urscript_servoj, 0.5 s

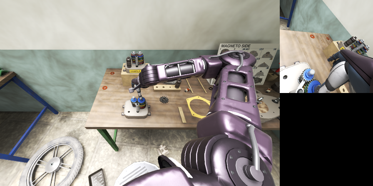R joints 102 66 -109 133 52 -69 77, 446 -197 156, 1 1 -100, 100 -2 1, 61, tips 13 -10 103, 13 89 104, 6 37 63, -8 34 55, -18 33 50. Torso joints 662. Base. Head -29 49. Camera 116 -40 561, 58 -31 -75, -48 -88 0
servoj([1.7744, 1.1463, -1.8974, 2.3130, 0.8995, -1.1979, 1.3500])
rq_move(63)
set_thumb([0.013, -0.010, 0.103])
set_index([0.013, 0.089, 0.104])
set_middle([0.006, 0.037, 0.063])
set_ring([-0.008, 0.034, 0.055])
set_little([-0.018, 0.033, 0.050])
set_torso([0.662])
set_base([0.000, 0.000, 0.0000])
set_head([-0.4976, 0.8494])

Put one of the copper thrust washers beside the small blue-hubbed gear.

servoj([1.7744, 1.1423, -1.8971, 2.3120, 0.9002, -1.2002, 1.3519])
rq_move(65)
set_middle([0.005, 0.036, 0.063])
set_little([-0.018, 0.033, 0.051])
set_base([0.055, -0.013, 0.2463])
